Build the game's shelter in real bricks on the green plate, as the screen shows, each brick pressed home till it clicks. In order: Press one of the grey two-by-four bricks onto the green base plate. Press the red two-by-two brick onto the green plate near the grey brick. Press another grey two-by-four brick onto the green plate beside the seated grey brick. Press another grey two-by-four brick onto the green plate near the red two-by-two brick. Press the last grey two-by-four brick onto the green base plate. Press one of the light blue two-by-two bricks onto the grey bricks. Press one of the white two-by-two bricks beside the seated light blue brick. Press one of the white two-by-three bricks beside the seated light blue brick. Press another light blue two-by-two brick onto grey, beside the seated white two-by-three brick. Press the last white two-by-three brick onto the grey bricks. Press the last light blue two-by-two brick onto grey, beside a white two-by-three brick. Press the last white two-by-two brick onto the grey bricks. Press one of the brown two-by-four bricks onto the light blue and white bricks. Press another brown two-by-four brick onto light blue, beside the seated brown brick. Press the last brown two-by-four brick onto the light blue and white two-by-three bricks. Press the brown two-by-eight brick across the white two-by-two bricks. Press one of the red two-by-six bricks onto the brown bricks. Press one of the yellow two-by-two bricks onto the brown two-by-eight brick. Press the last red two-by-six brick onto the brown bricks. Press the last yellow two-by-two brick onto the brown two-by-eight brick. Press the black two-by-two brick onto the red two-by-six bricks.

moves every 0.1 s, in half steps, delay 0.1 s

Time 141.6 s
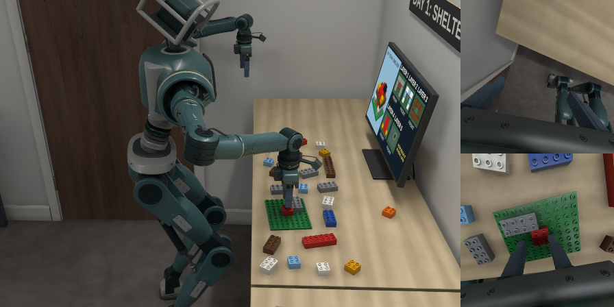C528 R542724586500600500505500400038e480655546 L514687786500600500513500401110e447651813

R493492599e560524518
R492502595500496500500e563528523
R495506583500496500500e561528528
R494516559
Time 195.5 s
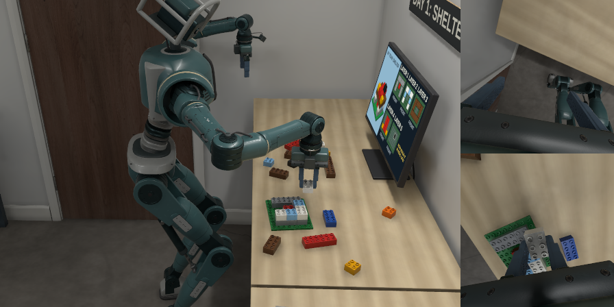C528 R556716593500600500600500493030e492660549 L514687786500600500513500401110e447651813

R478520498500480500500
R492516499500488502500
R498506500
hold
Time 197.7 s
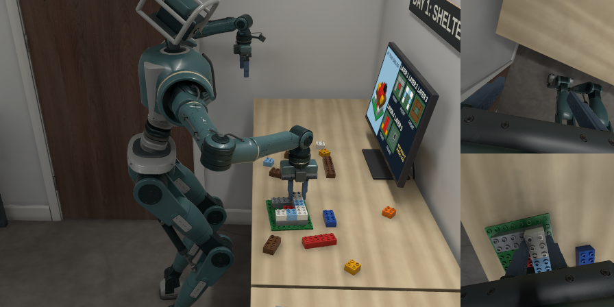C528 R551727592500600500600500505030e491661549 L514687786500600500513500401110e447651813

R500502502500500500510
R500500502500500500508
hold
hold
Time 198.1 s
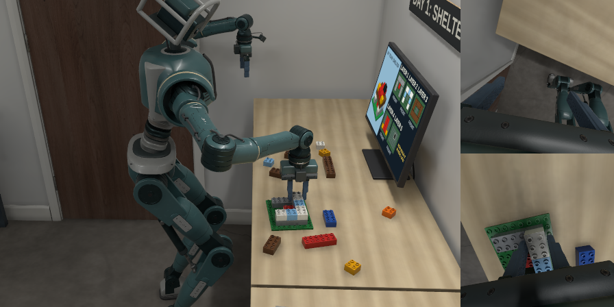C528 R551727592500600500600500505038e491661549 L514687786500600500513500401110e447652813

R500496500
R498472502
R497450510
R489454545500504500500
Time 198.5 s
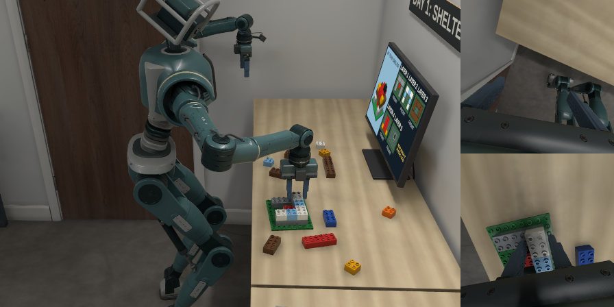C528 R551723593500600500600500506038e490660549 L514687786500600500513500401110e447651813

R481474583500510500505e536506514
R477492601500516500500e551512523
R475500605500520500500
R473504607500522500500
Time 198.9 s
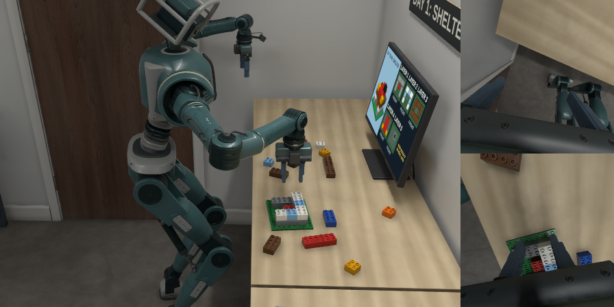C528 R547718610500600500600500497043e500663553 L514687786500600500513500401110e447652813

R475504607502522500500
R475506607502522500500
R473506607500522500500
R473504607500522500500
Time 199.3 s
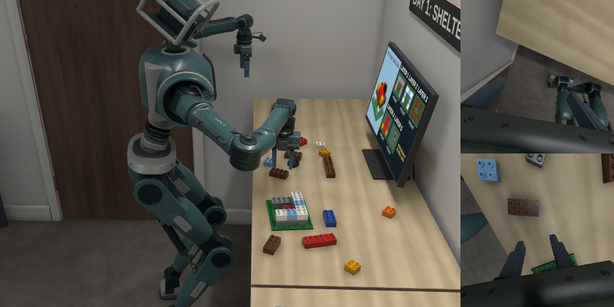C528 R541719633500600500598500481043e516670566 L514687786500600500513500401110e447652813

R475504607502522500500
R477510601502524500500
R478516591500522502500
R485522564500518500500
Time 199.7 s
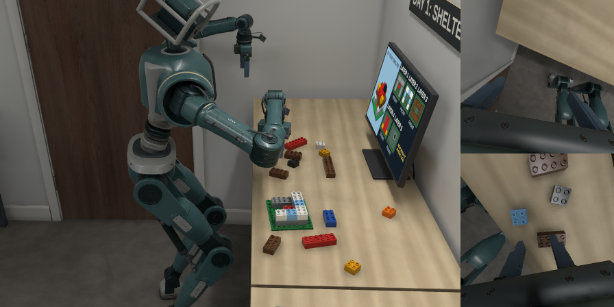C528 R536720653500600500594500467043e526675579 L514687786500600500513500401110e447652813

R492524537502514500500
R496518517502508500500
hold
hold
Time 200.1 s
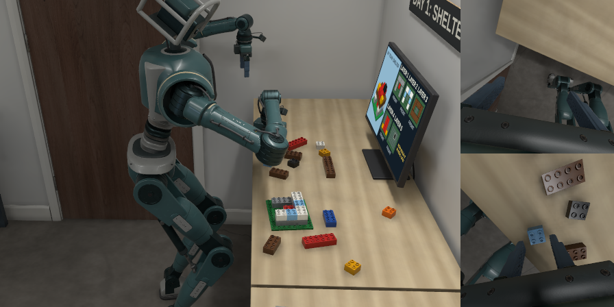C528 R533725663500600500590500457043e530679589 L514687786500600500513500401110e447652813

hold
R500514498
R500530496
R500536496
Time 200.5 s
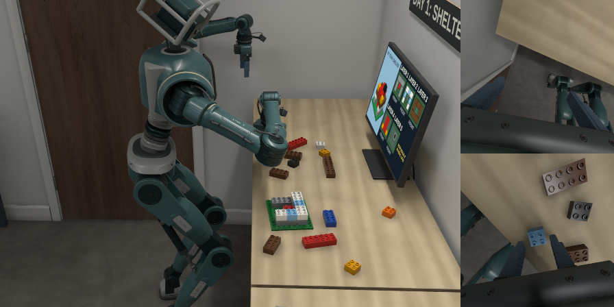C528 R533728663500600500590500457043e529680588 L514687786500600500513500401110e447652813

R500534498500498500500
R500524500
R500512500500500500460
R500504502500500500460
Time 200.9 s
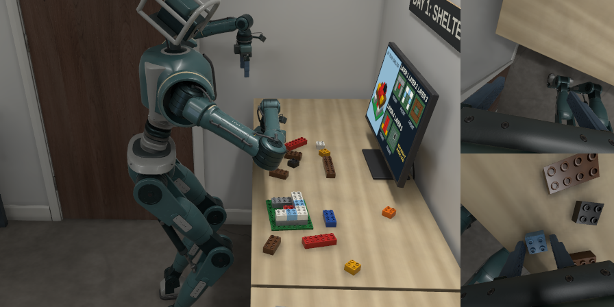C528 R533733662500600500591500458043e528682588 L514687786500600500513500401110e447652813

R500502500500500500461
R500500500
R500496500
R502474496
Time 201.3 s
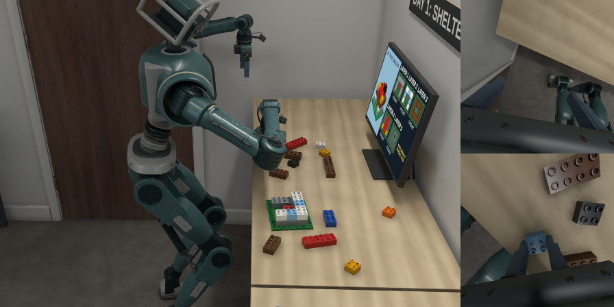C528 R533733663500600500591500458030e528683588 L514687786500600500513500401110e447652813

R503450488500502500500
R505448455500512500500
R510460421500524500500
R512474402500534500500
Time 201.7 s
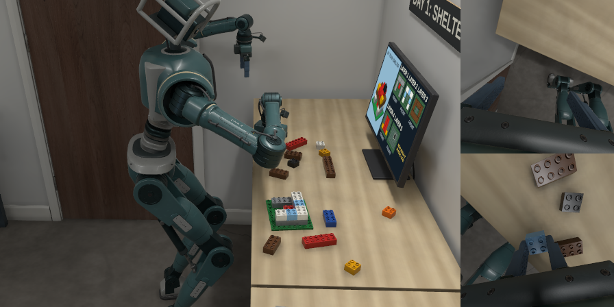C528 R534724656500600500588500452031e527679584 L514687786500600500513500401110e447652813

R511482396500542500500e438462414
R513486396500546500500
R513486394500546500500
R513486394500546502500
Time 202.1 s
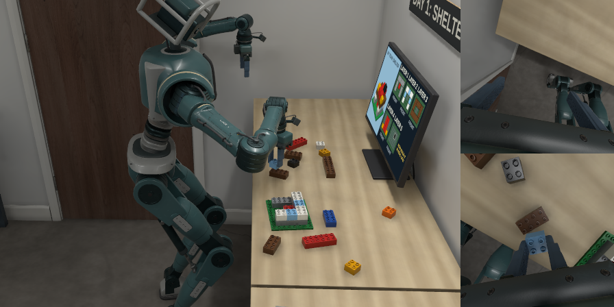C528 R537719631500600501565500424030e510669561 L514687786500600500513500401110e447651813

R513486396498546500500
R513486396498546500500
R513488396500546500500
R514492402500546500500
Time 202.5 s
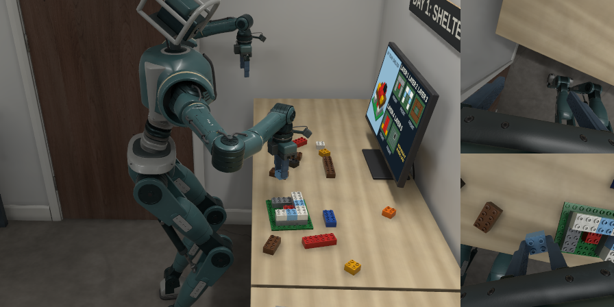C528 R540717611500600500539500408030e497663552 L514687786500600500513500401110e447651813

R511498414500544500500
R507510437500536500500
R504518461500528500500
R502514484498516500500
